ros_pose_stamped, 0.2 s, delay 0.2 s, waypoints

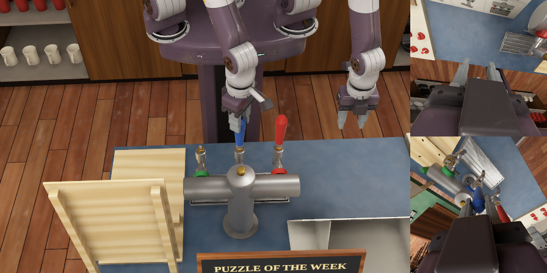R 384 10 367, 0 -1 -100, -81 59 0, 30. L 353 316 317, -1 0 -100, -1 -100 0, 44. Base. Camera 1235 -33 1326, -64 -4 -76, 0 100 -5
right_pose: {position: {x: 0.3840, y: 0.0101, z: 0.3667}, orientation: {x: 0.454, y: -0.891, z: 0.003, w: 0.003}}
right_gripper: {position: 0.0304}
left_pose: {position: {x: 0.3526, y: 0.3159, z: 0.3170}, orientation: {x: -1.000, y: 0.006, z: 0.003, w: 0.001}}
left_gripper: {position: 0.0437}
base: {forward: 0.0000, left: 0.0000, turn_left: 0.000}

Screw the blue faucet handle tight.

right_pose: {position: {x: 0.3840, y: 0.0097, z: 0.3677}, orientation: {x: 0.375, y: -0.927, z: 0.002, w: 0.005}}
right_gripper: {position: 0.0424}
left_pose: {position: {x: 0.3524, y: 0.3153, z: 0.3172}, orientation: {x: -1.000, y: 0.013, z: 0.001, w: 0.003}}
left_gripper: {position: 0.0444}
base: {forward: 0.0009, left: 0.0005, turn_left: 0.001}
